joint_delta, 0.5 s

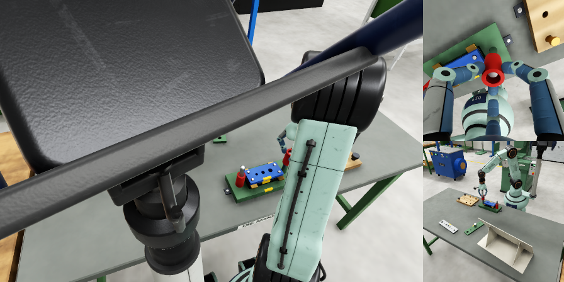R joints 41 5 116 10 51 100, 290 -252 135, 1 0 -100, -84 -55 -1, 29, tips 0 -23 146, 19 11 147, -20 10 146. Torso joints 175. Base. Camera -119 211 759, 64 -25 -73, -33 -94 3

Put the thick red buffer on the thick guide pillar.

R490548534512417491485t500506498i493495497m508496497 B500500500
